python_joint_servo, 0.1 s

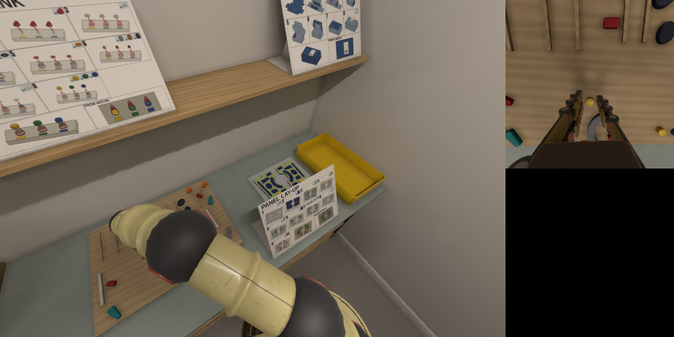R joints -75 35 28 70 0 47 30, 208 661 64, 0 0 -100, 71 -70 1, 29. Torso joints 257. Base. Camera 49 216 903, 63 12 -77, 19 -98 1
arm.servo_j([-1.311, 0.611, 0.488, 1.219, -0.007, 0.819, 0.520])
arm.gripper.move(0.029)
torso.move(0.257)
base.move(0.000, 0.000, 0.000)

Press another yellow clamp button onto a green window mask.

arm.servo_j([-1.317, 0.598, 0.501, 1.238, -0.008, 0.800, 0.526])
